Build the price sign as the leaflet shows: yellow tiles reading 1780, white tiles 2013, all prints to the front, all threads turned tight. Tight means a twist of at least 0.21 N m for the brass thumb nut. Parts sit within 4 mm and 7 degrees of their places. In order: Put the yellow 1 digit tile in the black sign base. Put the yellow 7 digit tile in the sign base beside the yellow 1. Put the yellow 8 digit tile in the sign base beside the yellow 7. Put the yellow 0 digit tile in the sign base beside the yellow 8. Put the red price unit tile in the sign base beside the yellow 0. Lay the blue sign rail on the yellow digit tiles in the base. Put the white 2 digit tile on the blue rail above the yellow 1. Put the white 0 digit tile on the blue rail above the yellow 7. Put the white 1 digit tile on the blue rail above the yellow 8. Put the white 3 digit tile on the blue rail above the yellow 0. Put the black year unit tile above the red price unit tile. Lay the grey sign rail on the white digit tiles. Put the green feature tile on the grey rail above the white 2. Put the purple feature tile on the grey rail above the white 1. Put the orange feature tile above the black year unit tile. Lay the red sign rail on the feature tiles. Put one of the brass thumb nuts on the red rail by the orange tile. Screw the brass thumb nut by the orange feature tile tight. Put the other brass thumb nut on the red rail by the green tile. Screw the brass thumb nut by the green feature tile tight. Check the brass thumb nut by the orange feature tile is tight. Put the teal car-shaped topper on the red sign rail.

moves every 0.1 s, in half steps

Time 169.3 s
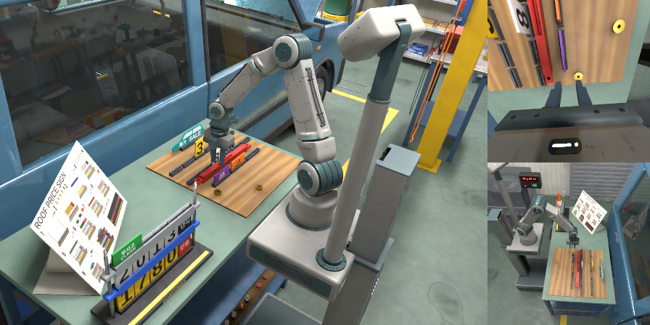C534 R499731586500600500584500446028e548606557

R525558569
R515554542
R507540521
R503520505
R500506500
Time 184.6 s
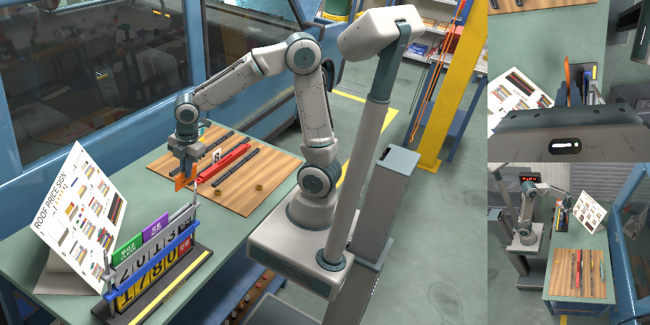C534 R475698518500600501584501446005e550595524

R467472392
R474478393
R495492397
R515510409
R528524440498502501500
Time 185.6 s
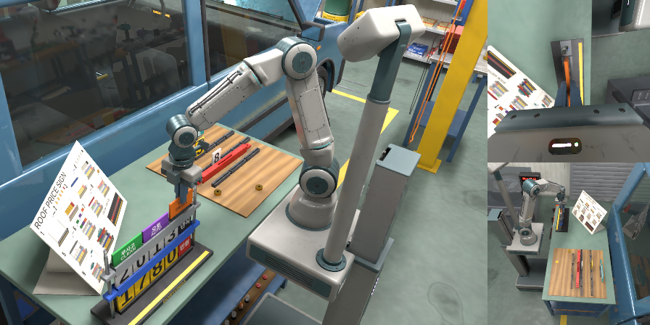C534 R475699487499600500584501446005e545596518

R500500500500500500508
R499502498
R497506495502498499500
R497508495
R498510497
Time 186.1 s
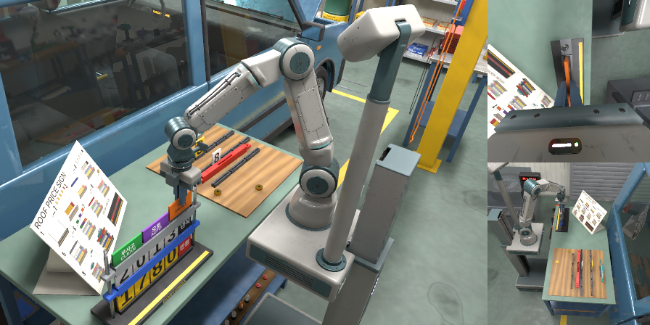C534 R474700486500600501584501446006e543597517

R500512500
R500512500
R500512500
R500512500
R501512502
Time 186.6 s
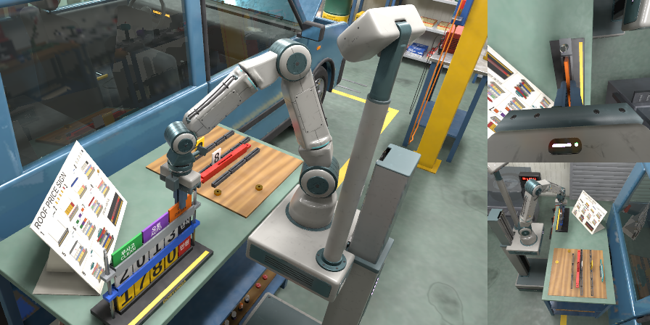C534 R474704486500600501584501446006e541598518

R501510502
hold
R500502500500500500508
hold
hold
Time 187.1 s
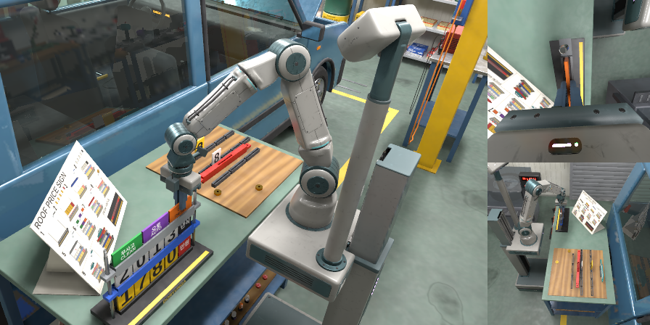C534 R475704486500600501584501446006e541598518

hold
hold
hold
hold
hold
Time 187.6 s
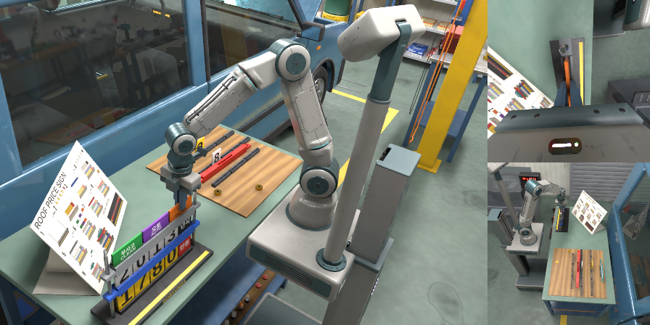C534 R475704486500600501584501446006e541598518

R500502500500500500522
hold
hold
hold
R500486500
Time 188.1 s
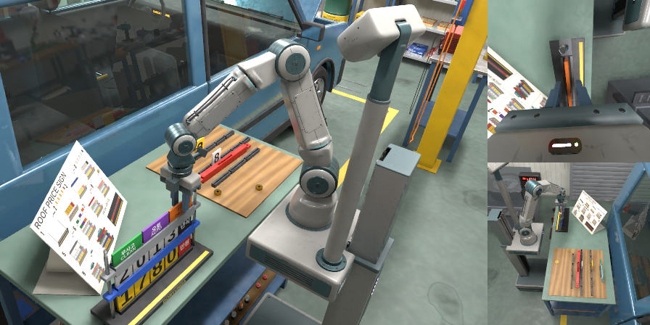C534 R475705486500600501584501446028e541598518

R500464500
R503440510500500500504
R506422527
R511424551
R515440579
